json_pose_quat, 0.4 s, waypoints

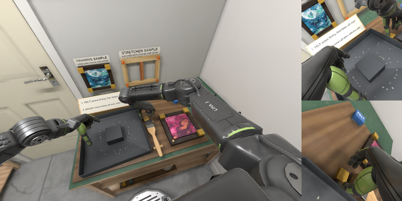R 524 -158 855, -15 3 -99, 12 -99 -5, 43, tips 15 18 124, 24 76 125, 7 76 125, -10 40 67, -21 39 60. L 446 120 960, -10 -28 -95, -94 33 0, 71, tips 16 12 123, 15 -106 124, 6 -44 74, -10 -40 67, -21 -39 60. Base. Camera 100 -28 1430, 66 -25 -71, -35 -94 0
{"right": {"position": [0.524, -0.158, 0.855], "rotation": [0.018, -0.995, -0.064, 0.076], "gripper": 0.043, "thumb": [0.015, 0.018, 0.124], "index": [0.024, 0.076, 0.125], "middle": [0.007, 0.076, 0.125], "ring": [-0.010, 0.040, 0.067], "little": [-0.021, 0.039, 0.060]}, "left": {"position": [0.446, 0.120, 0.960], "rotation": [0.125, 0.572, -0.806, 0.086], "gripper": 0.071, "thumb": [0.016, 0.012, 0.123], "index": [0.015, -0.106, 0.124], "middle": [0.006, -0.044, 0.074], "ring": [-0.010, -0.040, 0.067], "little": [-0.021, -0.039, 0.060]}, "base": [0.000, 0.000, 0.000]}

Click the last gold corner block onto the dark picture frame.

{"right": {"position": [0.523, -0.159, 0.828], "rotation": [0.019, -0.995, -0.064, 0.076], "gripper": 0.044, "thumb": [0.015, 0.017, 0.125], "index": [0.024, 0.075, 0.125], "middle": [0.007, 0.077, 0.125], "ring": [-0.010, 0.039, 0.066], "little": [-0.021, 0.039, 0.059]}, "left": {"position": [0.447, 0.119, 0.960], "rotation": [0.121, 0.575, -0.805, 0.088], "thumb": [0.015, 0.012, 0.123], "ring": [-0.010, -0.040, 0.066], "little": [-0.022, -0.039, 0.061]}}
